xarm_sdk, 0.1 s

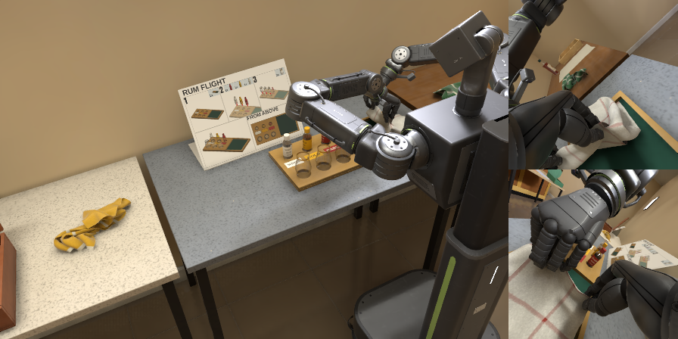R 516 -74 101, -4 18 -98, 0 98 18, 0, tips 12 27 105, 18 39 104, 3 41 105, -11 38 102, -23 39 92. L 416 -74 101, 1 -1 -100, 0 100 -1, 0, tips 12 -29 105, 17 -41 105, 3 -41 105, -11 -39 103, -24 -40 91. Base. Camera -605 841 991, 72 -27 -64, -42 -90 -9
right.set_servo_cartesian([515.5, -74.4, 100.7, 169.8, -2.2, -179.5])
right.set_gripper_position(0)
right.move_thumb(11.9, 27.4, 105.5)
right.move_index(18.0, 38.9, 104.4)
right.move_middle(2.7, 41.0, 105.3)
right.move_ring(-10.7, 38.0, 101.8)
right.move_little(-22.7, 39.4, 92.0)
left.set_servo_cartesian([415.8, -74.1, 100.9, -179.4, 0.6, 179.7])
left.set_gripper_position(0)
left.move_thumb(12.0, -28.9, 105.0)
left.move_index(17.0, -40.8, 105.0)
left.move_middle(3.2, -41.3, 105.5)
left.move_ring(-10.9, -38.7, 102.8)
left.move_little(-23.6, -39.9, 91.3)
base.move(0.0, 0.0, 0.0)

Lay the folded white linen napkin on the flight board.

right.set_servo_cartesian([515.1, -43.2, 78.2, 168.1, -2.2, -179.9])
right.move_thumb(13.2, 43.2, 100.9)
right.move_index(17.0, 33.0, 101.4)
right.move_middle(3.3, 37.8, 103.9)
right.move_ring(-10.7, 37.8, 101.7)
right.move_little(-23.1, 40.3, 92.0)
left.set_servo_cartesian([415.1, -43.4, 77.7, -181.0, 0.6, 179.7])
left.move_thumb(13.9, -41.4, 101.2)
left.move_index(16.6, -34.6, 102.8)
left.move_middle(3.2, -37.6, 103.6)
left.move_ring(-10.6, -38.7, 102.3)
left.move_little(-23.5, -39.9, 91.3)
base.move(0.0, -0.2, 0.0)
